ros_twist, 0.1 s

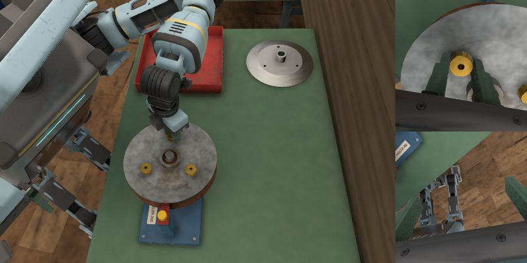R 354 -248 355, 0 0 -100, 0 -100 0, 110. L 383 145 153, 0 0 -100, 94 -33 0, 28. Base. Camera 712 -210 882, -31 45 -84, 87 49 -6

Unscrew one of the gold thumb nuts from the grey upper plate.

right_twist: {linear: {x: 0.000, y: 0.000, z: 0.000}, angular: {x: 0.00, y: 0.00, z: 0.00}}
right_gripper: {position: 0.110}
left_twist: {linear: {x: -0.001, y: 0.002, z: -0.008}, angular: {x: 0.02, y: -0.02, z: 0.03}}
left_gripper: {position: 0.043}
cmd_vel: {linear: {x: 0.000, y: 0.000}, angular: {z: 0.00}}
